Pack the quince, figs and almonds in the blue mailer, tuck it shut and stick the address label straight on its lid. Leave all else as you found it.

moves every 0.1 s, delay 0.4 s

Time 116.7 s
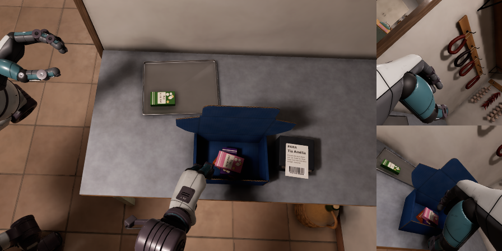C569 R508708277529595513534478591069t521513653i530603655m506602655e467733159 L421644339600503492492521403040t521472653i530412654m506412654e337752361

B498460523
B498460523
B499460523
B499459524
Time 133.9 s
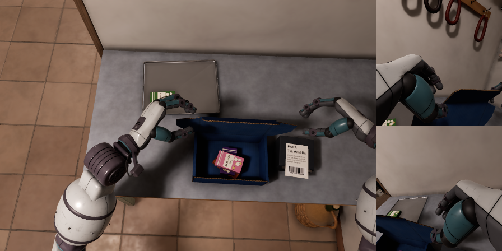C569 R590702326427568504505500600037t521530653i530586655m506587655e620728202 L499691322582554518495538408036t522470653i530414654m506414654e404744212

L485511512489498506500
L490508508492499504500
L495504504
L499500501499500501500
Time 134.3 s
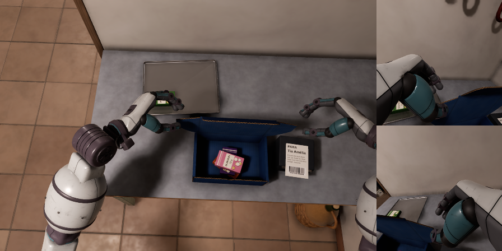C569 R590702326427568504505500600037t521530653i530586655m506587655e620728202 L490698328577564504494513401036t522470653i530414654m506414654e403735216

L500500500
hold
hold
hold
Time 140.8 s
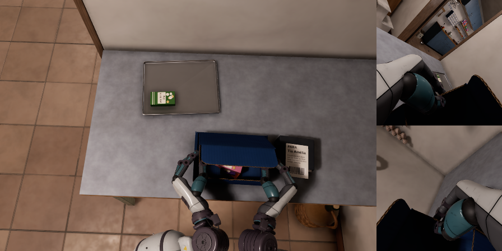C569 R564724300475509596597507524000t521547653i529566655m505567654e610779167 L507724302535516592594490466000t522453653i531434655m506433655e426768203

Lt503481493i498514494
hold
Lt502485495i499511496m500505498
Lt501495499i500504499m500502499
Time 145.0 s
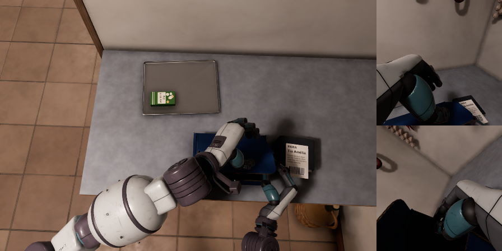C569 R565726299471504596596501529000t521547653i529566655m506567654e614781160 L545693302562578502483516403055t522479653i530405655m506404654e414708228

L502525505506500500500t497503500
L501517504504500500500
L501508502t497504500
Lt496503500
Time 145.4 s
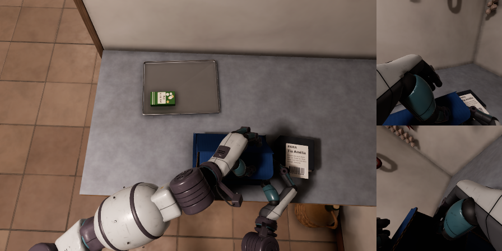C569 R565726299471504596596501529000t521547653i529566655m506567654e614781160 L546704299562578508482524405053t523478653i530405655m506404654e411715225

hold
Rt500514495i500491497m500497499
Rt500505499i500497499m500499500 Lt496500500
Rt500499500i500501500m500501500
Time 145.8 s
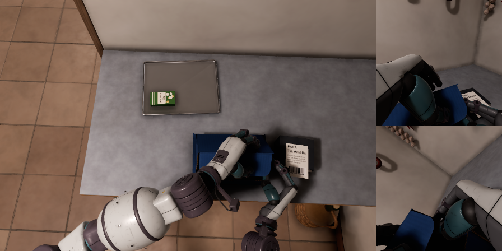C569 R565726299471504596596501529000t520547653i529566655m506567654e614781160 L547710300562577512481529406055t523480653i530405655m506404654e410720224

hold
Ri500501500m500501500
R500500500t500500499i500501500m500501500 Lt497499500
R500500500t500498500i500503500m500503500
R500499500t501493500i500509500m500507500
Rt501489500i500512500m500510500
R500499501t501492500m500509500 Lt497499500
R500499499t501497500
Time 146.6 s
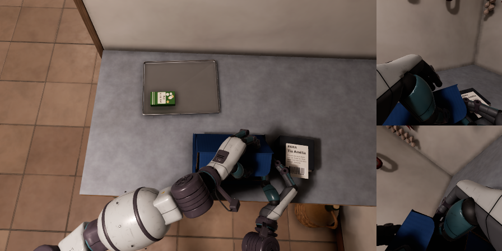C569 R565726299470503595596501530003t520544653i529568655m506568654e615781160 L547710300563577512481529406056t521481653i530405655m506404654e410720224

R500500489
R502501480499498499500e513498485 Lt497498500
R510497483496494496500e533484482
R518492492494489493500e548468484
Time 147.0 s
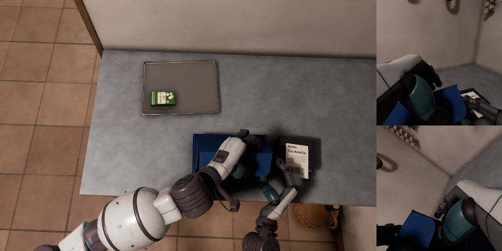C569 R565725299470503595595501530022t521535653i530579655m506578654e615780160 L547710300563577512481529406056t521481653i530405655m506404654e410721224

R522490499493486491500e554457486
R523490503492485491500e553451487
R522490506491485491500e549446489 Lt498498499
R521490507491485491500e544444490
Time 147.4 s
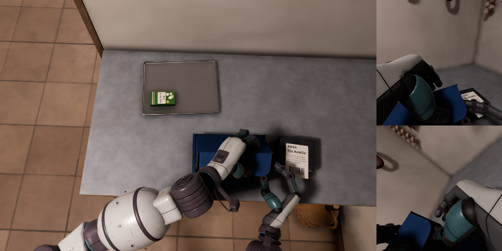C569 R566725293467506594594499533024t521536653i530580655m506580654e621778155 L547710300563577512482529406056t521480654i530405655m506404654e410721224

R520491509492485491500e539444492
R519492511492485492500e533444495
R518494512491485492500 Lt498498500
R517494514491485492500
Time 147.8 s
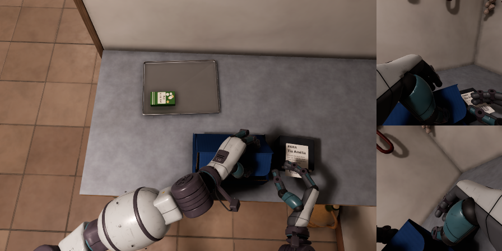C569 R575721293450522584585492552024t521536653i530580655m506580654e643759150 L547710300562577512482529406056t521480654i530405655m506404654e410721224

R516495516492485492500
R515496518492484492500 Lt499499500
R513498520492484493500
R510498523492485493500
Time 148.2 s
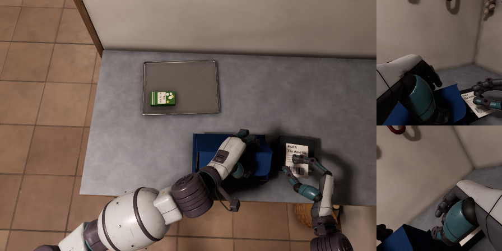C569 R582719297438538568570489570024t521536653i530580655m506580654e656736149 L547710300562577512482529406055t521480653i530405655m506404654e410720224

R507500525493485493500
R504502527493484493500
R500505529493484493500
R495506531494484493500e474497547
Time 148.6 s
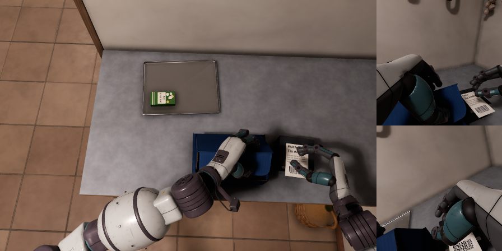C569 R587718304430553548551491585024t521536653i530580655m506580654e660722153 L547710300562577512482529406055t521480653i530405655m506404654e410720224

R490510534494484493500e468496550
R484513536495484494500e462496554
R476517538496485494500
R469520537497486494500
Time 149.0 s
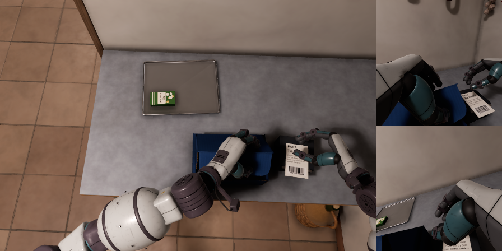C569 R589719314427564524529497596024t521536653i530580655m506580654e653720169 L547710300562577512482529406055t521480653i530405655m506404654e410720224

R462520533499487496500
R459521528500489497500
R457522523502492497500
R455521518503493498500
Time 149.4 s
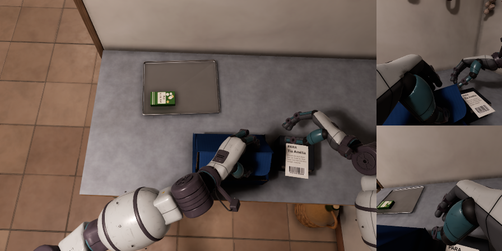C569 R582725328430571501505503600024t521536653i530580655m506580654e636718192 L547710300562577512482529406055t521479653i530405655m506404654e410721224

R455521513503494499500e472505515
R458518507503496500500
R471512496502498500500
R485507487502499500500 Lt499499499
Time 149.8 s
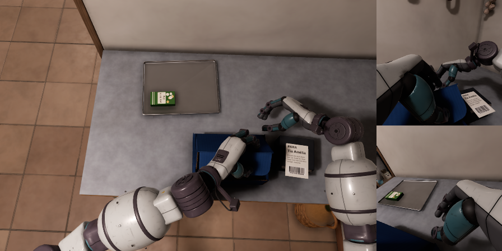C569 R565734340434575489487504599024t521536653i530580655m506580654e615717209 L547710300562577512482529406055t521480653i530405655m506404654e410721224

R496502489
hold
hold
Lt499499500
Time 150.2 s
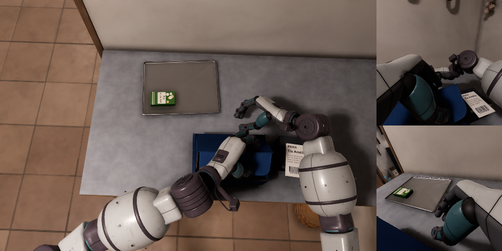C569 R547741342436575487480500598024t521536653i530580655m506580654e607721213 L546711300562577512482529406055t522480653i530405655m506404654e410721224

L500501501
L500504502501498500500
L499508503502497500500
L499510504502497500500t498498501
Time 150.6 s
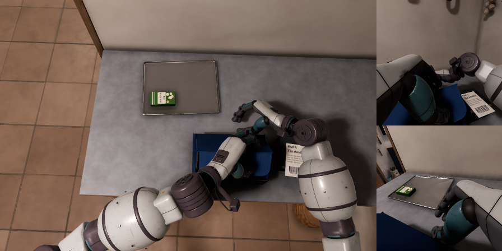C569 R546742339436576487480499598023t521536653i530580655m506580654e610723211 L547710300562577512482529406056t522480653i530405655m506404654e410720224

Rt500499500 L499511504502497500500
L500513502503498500500e498507497
L501516502t497499500
L500518501502500500500
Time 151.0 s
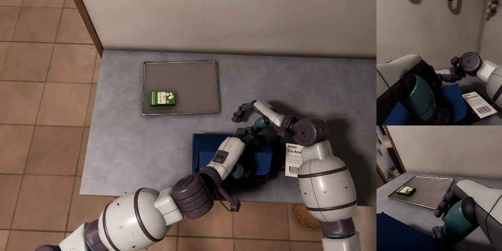C569 R546742339436576487480499598023t522536653i530580655m506580654e610723211 L546712301562577514484530406055t522480653i530405655m506404654e410722224

Rt500498501 L500520499503500500500
L500520496506500500500t497500499
L500518493509500500500
L500515492510500500500m499501500
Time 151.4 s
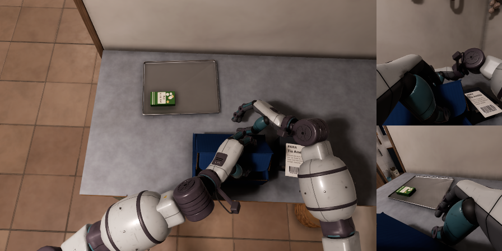C569 R546742339436576487480499598023t521536653i530580655m506580654e609723211 L546716302562577518486533407054t522479654i530405655m506404654e410725223

L500513492509500499500m499502500
L500512492507500499500t497498500m499503500e495514492
Rt499499500 L500510492503500500500m500504500e496508495
L500507494494500500500t500496500i500502500m500503500
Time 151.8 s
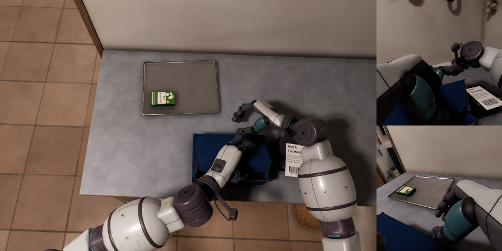C569 R546742339436576487480499598024t522536654i530580655m506580654e609723211 L546723300562575524486541410057t522481653i530405655m506403654e408732220

R500501500 L501506496486500500500t501492500i500504500m501505499
L501505497482501501500
Rt500500499 L501506498481501501500m500506499
L501507498481500501500t500496499e505484508
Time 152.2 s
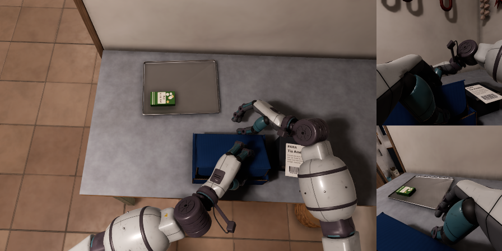C569 R546742339436576487480499598025t521535654i530580655m506580654e609723211 L546727297562572532487550414060t521482653i530405655m505399655e407738216

L501507499481500501500e506485508
Rt500499500 L501507500482500500500t500496499i500502500m500508499e507488507
L500507502484500500500t500499500i500499500
L500506502487500501500t500505501i500496500m500503500
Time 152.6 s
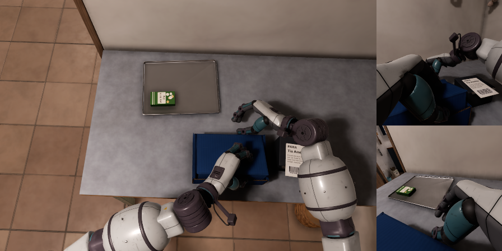C569 R546742339436576487480499598025t521535654i530580655m506580654e609723211 L546729295562577515487529405054t522477654i530408655m506398655e408733219

L500505502491500501500i500495500
Lm498501500
Rt501499501 L500505500498500500500t500502500
Lm498502501
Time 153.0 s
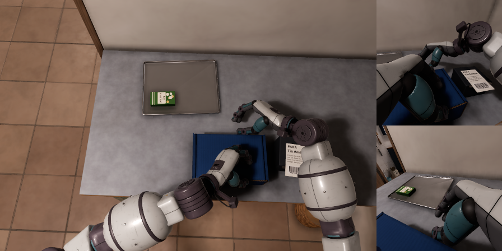C569 R546742339436576487480499598024t521536653i530580655m506580654e610723211 L546732294562578495487504401047t522474653i530409655m506404654e410728222

Lm498503501
R500499501 L500504500t500497500i500502500m498502501
R504494506501501499500i500499500 L500495500t500494500i500505500m499504500
R508487508503503497500 L497486502500500501500t500491500i500509500m499508500
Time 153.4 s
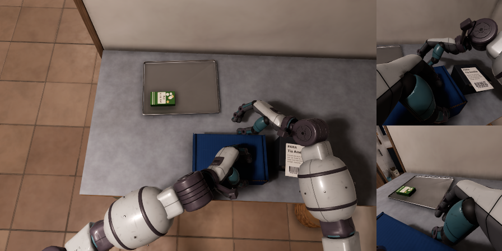C569 R546742339436576487480499598024t521536653i530580655m506580654e610723211 L546732294562578489486497401055t521479654i530404655m507403654e412727222

R515478501507506494500t500501500 L489482510507500500500t500489500i500510500m500510500
R521472490511508491500 L479485516514500500500t500489500i500511500m500511500
R524472480512509490500e546493470 L474493519517500500500t500489500i500511500m500511500e476502491
R522478474512509490500 L473497520518500500500t500490500i500512500m500511500
R522484471512509490500 L473501521518500500500t500491500i500506500m500511500
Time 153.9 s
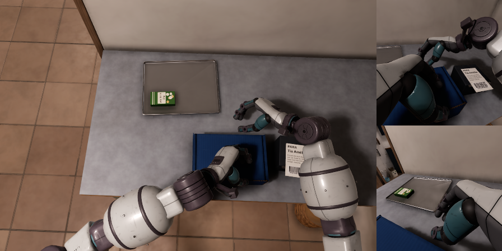C569 R548739341437577490482498598024t522535654i529580655m506580654e610721211 L545730295561578489486497401046t521474654i530409655m506407654e412726223

R522489468512509490500 L472501522518501500500t500496500i500506500m500505500
R521493464511509490500 L472501522518501500500i500501500
R521496461511508490500 L473501521518500500500t500495498i500505499m500501499
R520500461511508490500 L474500520517500499500t500498500i500502500m500502500e483511487
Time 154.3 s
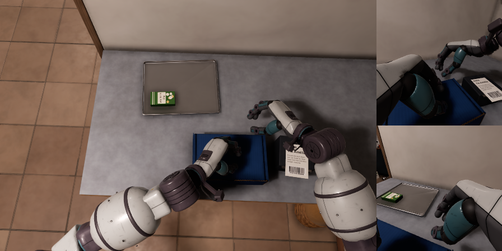C569 R558728335449585512493482598023t522536654i529579655m506580654e628719200 L535725303561579507486520403019t522461654i530423655m506421655e403726220

R520504461511509489500 L475501519516500499500t500497499i500503499m500501499e485510488
R520508461512509489500 L480501516513500500500t500494498i500504498m500502499
R520511461512509490500 L487502511509500500500t500501500i500499500m500501500
R520514463511509490500e518504461 L494500506
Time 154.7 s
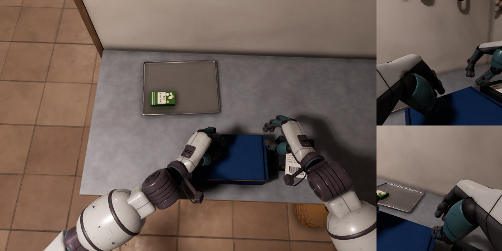C569 R568725321465587534503465594023t522536654i529579655m506580654e644719182 L523725313560575527485545412009t522456653i530428655m506426655e395731214

R520516465511509489500
R520517468511509490500
R518519472510508491500 L500501500
R514516480508506492500
